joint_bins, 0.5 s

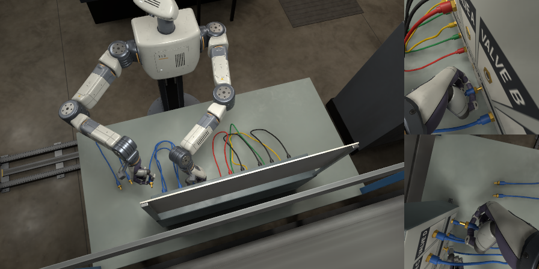R joints 81 49 -68 93 -103 83 -30, 650 -216 142, 45 68 -57, 0 -64 -76, 4, tips 17 32 107, 19 56 109, 7 46 62, -10 43 56, -22 42 51. L joints 90 -7 -96 48 -112 88 -21, 704 -46 48, 43 -34 -84, 1 -93 38, 4, tips 17 -33 107, 18 -57 109, 7 -45 63, -10 -44 55, -22 -42 50. Torso joints 656. Base. Camera 982 -120 1350, -37 13 -92, 27 96 2

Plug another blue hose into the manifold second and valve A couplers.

128 128 128 127 128 128 128 0 130 129 128 128 128 128 128 128 128 128 128 128 128 128 128 128 125 128 121 128 127 124 0 129 123 125 129 132 124 128 128 128 128 128 128 128 129 129 128 128 128 128
